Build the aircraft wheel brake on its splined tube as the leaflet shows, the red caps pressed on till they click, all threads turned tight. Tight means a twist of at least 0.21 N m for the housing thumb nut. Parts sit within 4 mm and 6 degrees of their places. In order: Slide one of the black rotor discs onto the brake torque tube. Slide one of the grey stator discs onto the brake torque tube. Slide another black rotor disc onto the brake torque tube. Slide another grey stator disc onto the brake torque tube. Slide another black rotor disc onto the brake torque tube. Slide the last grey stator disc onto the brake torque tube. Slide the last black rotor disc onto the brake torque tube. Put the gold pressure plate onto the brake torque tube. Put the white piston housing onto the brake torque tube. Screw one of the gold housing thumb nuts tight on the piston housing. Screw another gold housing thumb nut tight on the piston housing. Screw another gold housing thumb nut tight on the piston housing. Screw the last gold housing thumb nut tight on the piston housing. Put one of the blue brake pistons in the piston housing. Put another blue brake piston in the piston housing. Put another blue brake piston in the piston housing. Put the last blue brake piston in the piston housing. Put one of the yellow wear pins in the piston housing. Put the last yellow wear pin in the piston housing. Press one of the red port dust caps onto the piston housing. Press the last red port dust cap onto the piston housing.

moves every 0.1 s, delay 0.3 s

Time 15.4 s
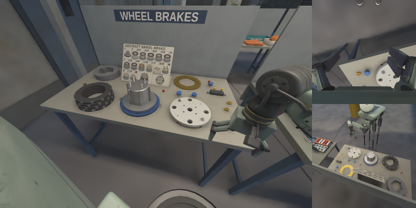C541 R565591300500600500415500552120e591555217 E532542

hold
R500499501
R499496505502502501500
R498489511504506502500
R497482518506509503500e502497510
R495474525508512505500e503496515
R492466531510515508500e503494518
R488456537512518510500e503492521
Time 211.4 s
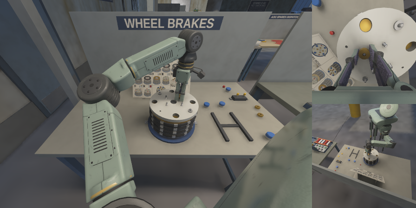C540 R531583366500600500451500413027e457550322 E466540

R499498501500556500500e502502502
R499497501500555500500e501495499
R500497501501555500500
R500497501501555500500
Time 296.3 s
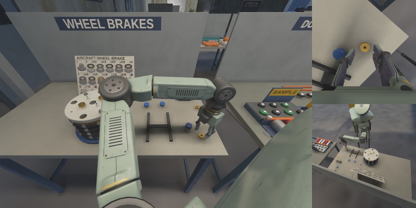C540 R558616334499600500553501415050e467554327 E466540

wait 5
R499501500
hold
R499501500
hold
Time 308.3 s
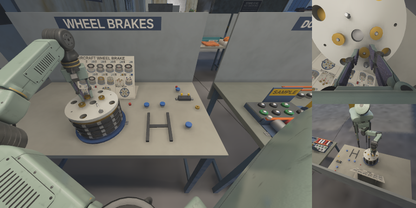C540 R412582365500600500409500460027e412551280 E466540

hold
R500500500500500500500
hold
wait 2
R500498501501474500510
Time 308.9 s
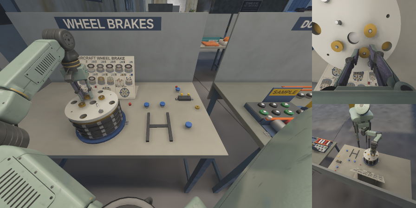C540 R412582365500600499403500477027e412552281 E466540

R499498501501449501507
R499498501500440501500
R499500501500439500500
R499501500501439500500
R499500499501440500500
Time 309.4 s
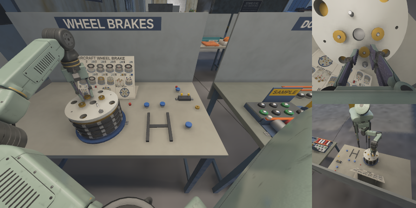C540 R412581366499600500424499435034e413551281 E466540

R500500499500440500500
R500500500500440499500
R500500500501440500500
R500499500501441500500
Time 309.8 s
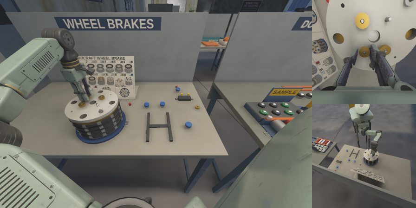C540 R412581366499600500503500400034e413548279 E466540

R500500499500440500500
R499500499500440500500
R499500499500439500500
R500499499500441500500
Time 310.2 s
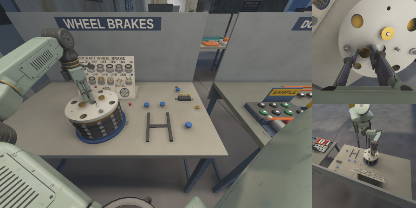C540 R412581366500600500580500440034e414545278 E466540

R501500500501440500500e502494498
R500500500501441500500e500499499
R500500499500440500500
R501500499500441500500e499501500
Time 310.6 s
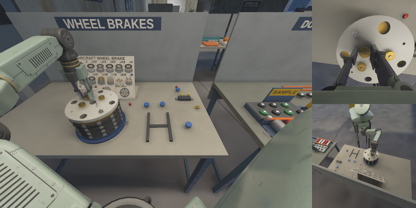C540 R412581365499600500596501526034e416540277 E466540

R501499500501441500500
R500501500500440500500e500499500
R501500500500441500500e499502501
R501500501500441500500
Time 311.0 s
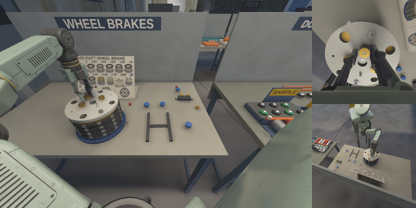C540 R412581365499600500539500592035e416540277 E466540

R500500501500441500500e500501501
R501500501501448500489
R500500500500490500500e497505500
R500499499500535500500
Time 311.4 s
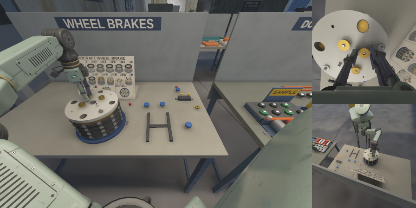C540 R412581365499600500453500588034e416539277 E466540

R500501500500555500500
R500501499499560500500
R499501499499560500500
R499501499499560500495
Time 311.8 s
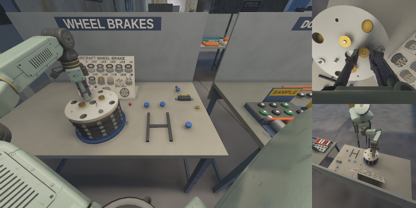C540 R412581365499600500457499590028e415541277 E466540

R499501499500559500500
R499501500500559500500
R499501500499559500500
R499501500499561500500
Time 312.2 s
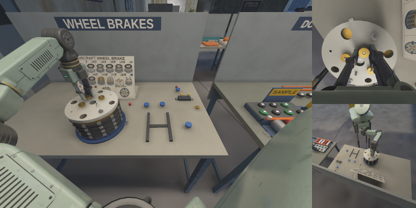C540 R412581365499600500545500589027e414545278 E466540

R498501500500559500500
R498501500500560500500
R498501501500559501500e500500501
R499501501500559501500
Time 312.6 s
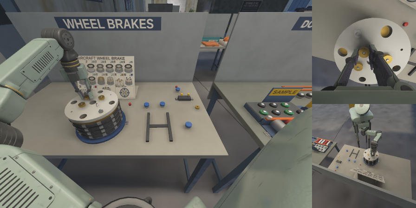C540 R412581365500600500598500521027e413549279 E466540

R499501501500559500500
R499501501500561500500
R499501501500559501500e501497500
R499501501500559501500e502492498
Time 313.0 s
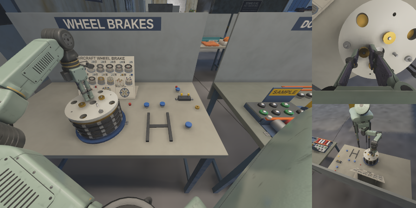C540 R412582365500600500577500437027e412550280 E466540

R499501501500560500500
R499501501500559500500
R500501501500559500500
R500501501500559500500e501495499
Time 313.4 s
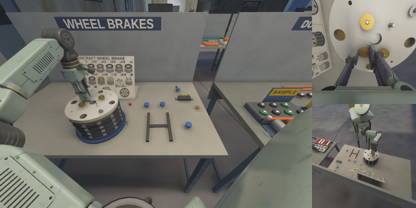C540 R412581365500600500498500400027e413550280 E466540

R500501501500560500500
R500501501500556500500
R500501501500534500500
R500501501500514500500
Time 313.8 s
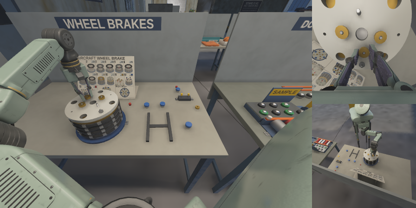C540 R412582365500600500421500439027e413551280 E466540

hold
hold
R500501501501474500510
R500501501501449500508
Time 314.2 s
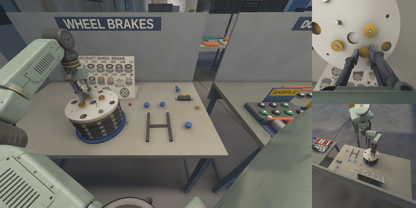C540 R412582365500600500403500477027e412551281 E466540

R500501501500441500500
R500500500500440500500
R499499500500440500500
R499499500500441500500
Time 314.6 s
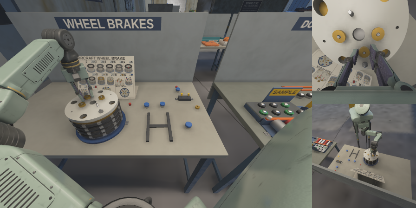C540 R412582366500600500424500435035e413550280 E466540

R499500500500440500500
R500500500500439500500e504488496
R500500500501440500500
R500499499501440500500
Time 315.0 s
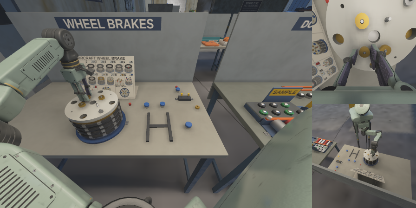C540 R412582366500600500503500400035e414547279 E466540

R499500499500440500500
R499500499500439500500
R500500500500439500500e501497499
R500500499500440500500
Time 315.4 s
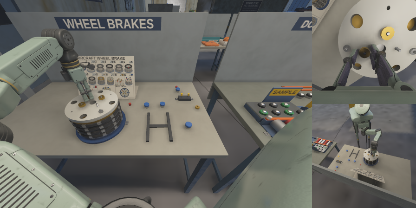C540 R412582365500600500580500440035e415542278 E466540

R501500499500440500500e501497498
R501499499501440500500e498502499
R500500500501440500500
R500501500500440500500e500501500
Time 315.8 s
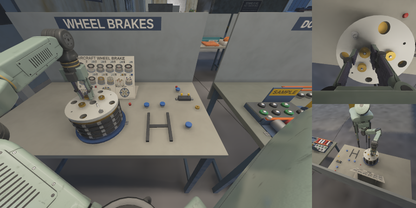C540 R412582365500600500597500526035e416540277 E466540

R501500500500439500500e500501501
R501500500500440500500
R501500500500441500500e499501500
R501500501500441500500
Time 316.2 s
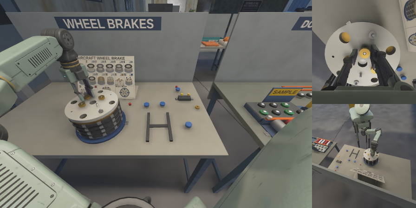C540 R412582365499600500539500592035e416540277 E466540

R500501501500440500500e500500500
R500499500501448500489e498503500
R500500500500490500500
R500500499500535500500
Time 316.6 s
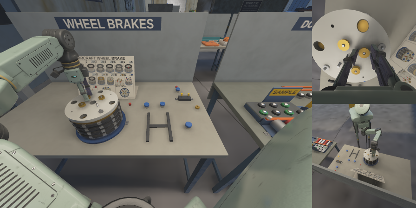C540 R412582365500600500453500588035e416540277 E466540

R500500500500556500500
R499500500500560500500
R500500500500559500500
R500500500500561500495
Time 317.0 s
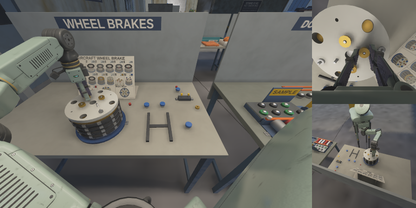C540 R412582365499600500458500591028e415542277 E466540

R500500500500561500500
R500501500500561500500
R499501500499559500500
R499501500499560500500
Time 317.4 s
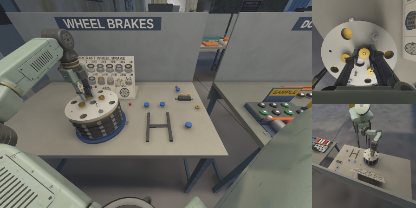C540 R412582365500600500544500590028e414546278 E466540

R499501500500561500500
R499501500500560500500
R499501500500559500500e500499500
R499501500500560500500
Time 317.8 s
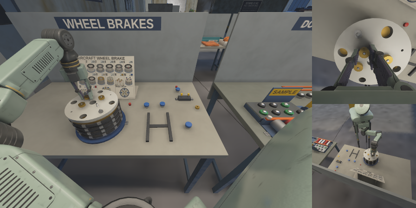C540 R412582365500600500598500521027e413549279 E466540

R499501500500559501500
R499501500500560501500
R499501500500559501500e501496500
R499501500500559501500
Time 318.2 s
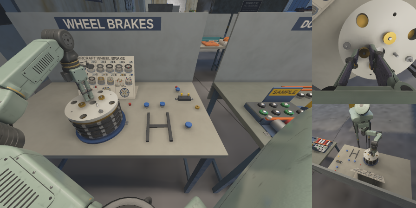C540 R412582365500600500577500437027e412550280 E466540

R499501500500559500500
R499501501499561500500
R499501501500561501500e500498500
R499501501500560501500e501492497
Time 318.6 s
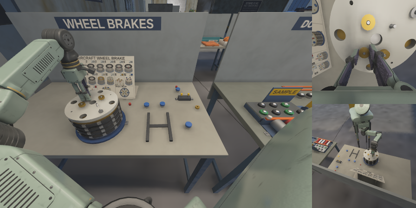C540 R412582365500600500500500400027e412550280 E466540

R499501501500559500500
R499501501500556500500
R499501501500534500500
R499501501501513500500
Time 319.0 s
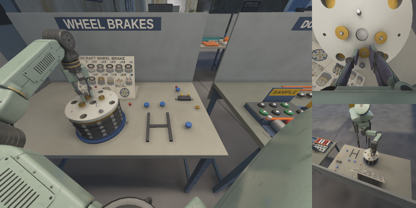C540 R412582365500600500421500439027e412550280 E466540

hold
hold
R499501502500475500510
R499501502500450500507
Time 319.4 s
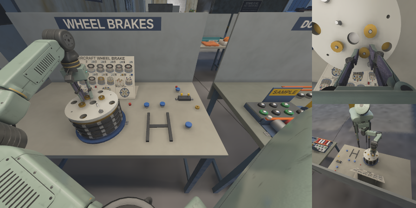C540 R412582365500600500403500477027e412552280 E466540

R499501502501439501500
R499500500501439500500
R499499500500439500500
R499500500500439500500
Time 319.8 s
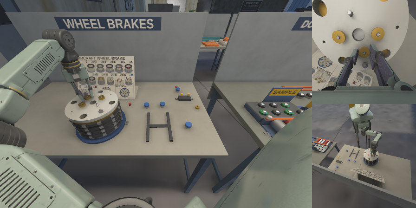C540 R412582366500600500423500436034e413550280 E466540

R500501500501441500500
R500500499501440500500
R500499500500440500500
R499500500500440500500
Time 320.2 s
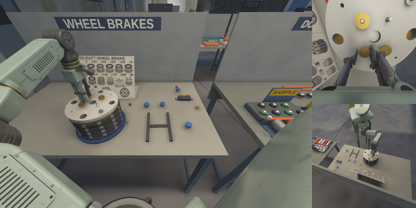C540 R412582366499600500504500400035e413547279 E466540

R500500500501440500500e504488496
R500500499501440500500
R500499499500440500500
R500500499500440499500e500498499
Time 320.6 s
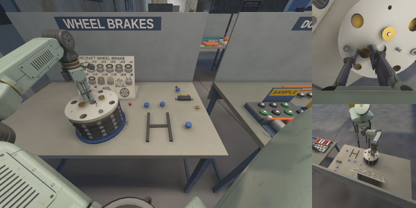C540 R411582366499600500581501441035e415544278 E466540

R500500499501440500500
R500501499500440500500e498503499
R501499500500441500500
R501501500500441500500e500500500
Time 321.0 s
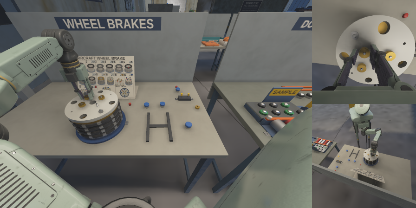C540 R412582365500600500596500526035e416540277 E466540

R501500500500441500500e499503500
R500500500500439500500
R500500500500441500500e500500500
R501499500501440500500e499501500
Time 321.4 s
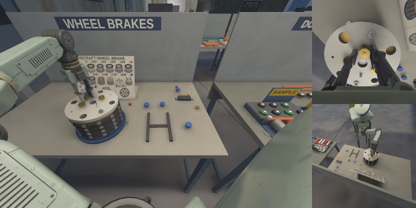C540 R412582365499600500540500592035e416540277 E466540

R501501501501440500500
R501500501500449500489
R500500500500490500500
R500500499500535500500
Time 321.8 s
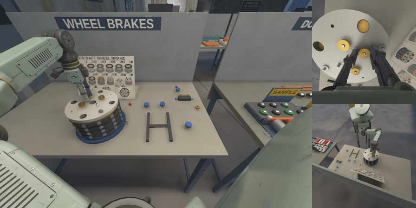C540 R412582365500600500453500588035e416540277 E466540

R499501499500556500500
R499501499499559500500
R499501500499561500495
R499501500500560500500
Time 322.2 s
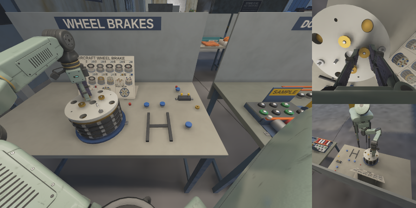C540 R412582365500600500457499590028e416539276 E466540

R499501500500560500500
R498501500500560500500
R498501500500559500500
R498501500500559500500
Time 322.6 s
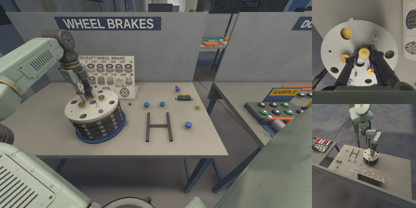C540 R412582365500600500544500590027e414544278 E466540

R499501501500560500500
R499501501500559500500
R499501501500560500500
R499501501500560500500
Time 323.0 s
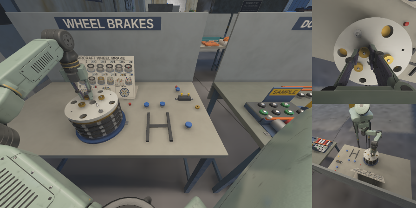C540 R412582365500600500598500521027e413548278 E466540

R499501501500560500500e500501501
R499501501500561501500
R500501501500559501500
R500501501500559500500
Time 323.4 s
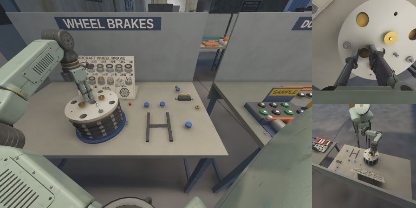C540 R412582365500600500577500437027e412551280 E466540

R500501501500559500500e501495499
R500501501500559500500
R500501500500559500500e500499500
R500502500500560500500
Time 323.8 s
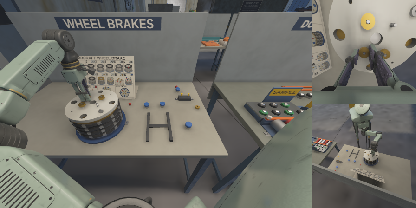C540 R412582365500600500498500400027e412552280 E466540

R500502500500560501500
R500502500500555501500
R500502500499535500500
R500502500499513500500
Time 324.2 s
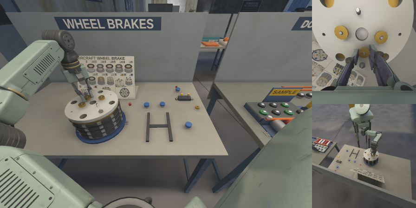C540 R412583365500600500421500439027e412551280 E466540

R500501500500502500500
hold
R499501500500495500510
R499501500500476500507
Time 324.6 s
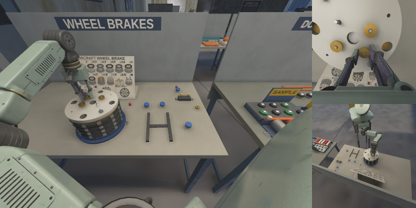C540 R412583365500600500403500477027e412553281 E466540

R500501500500456500500
R500500500500447500500
R500499501501444500500
R499500500501445500500
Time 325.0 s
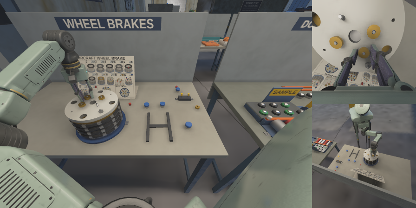C540 R412583365500600500411500454035e412552280 E466540

R499500500500445500500
R500500500500444500500
R500500500500444500500
R499500499500443500500
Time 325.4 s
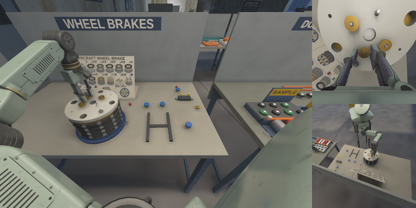C540 R412583365500600500473500404035e412550279 E466540

R499500500501445500500
R500500500501445500500
R500500499500444500500
R500499499500444500500
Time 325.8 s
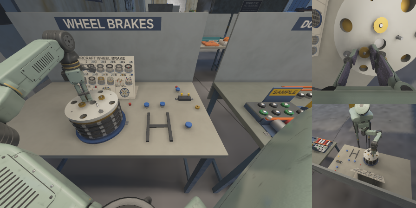C540 R412583365500600500554500416035e413547279 E466540

R500500499500445500500
R500500499501445500500
R501500500501444500500
R501500500500444500500e500500500
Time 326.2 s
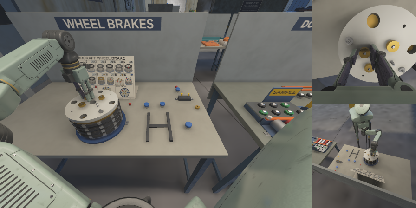C540 R412583365499600500599500484035e415543277 E466540

R501500500500445500500
R500500500500445500500e501497499
R500499500501445500500e499501500
R501500500501444500500
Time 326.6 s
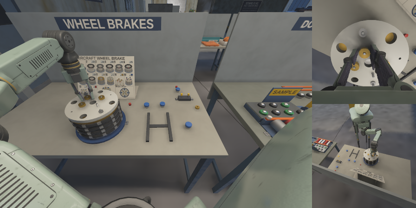C540 R412583365499600500578500562035e416540277 E466540

R501501500500444499500e500501500
R501499500500444500500e499502501
R500500500500452500482
R500500500500491500500
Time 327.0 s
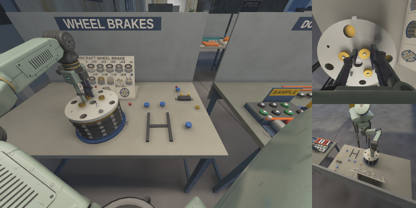C540 R412583365499600500506500600035e416540276 E466540

R499500500500533500500
R500500499499553500500
R500500499500557500500
R500500499499556500500
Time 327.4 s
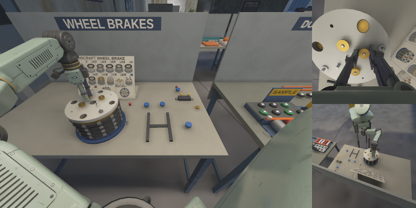C540 R412583365499600500469500595028e416540276 E466540

R499500499499556500500
R499500499499556500500
R499500499499555500500
R499500499499555500500
